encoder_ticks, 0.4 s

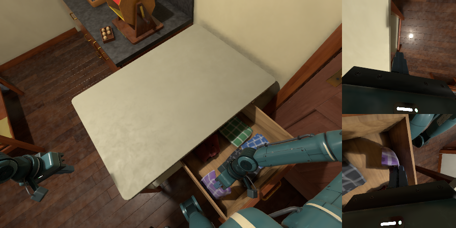R joints -5 91 -60 123 93 -25 9, 158 -291 775, -7 50 -86, -3 86 50, 3. L joints 74 36 -76 93 83 -87 50, 490 124 957, 0 -17 -99, 10 98 -17, 0. Torso joints 432. Base. Camera 209 -175 1505, 41 -17 -90, -56 -83 -9
1991,3082,1370,3449,3108,1761,2150,3,2891,2453,1183,3108,2992,1055,2615,0,432,0,0,2048

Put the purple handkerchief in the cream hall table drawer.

1989,3076,1366,3372,3272,1746,1969,6,2891,2453,1183,3108,2992,1055,2614,0,432,0,0,2048
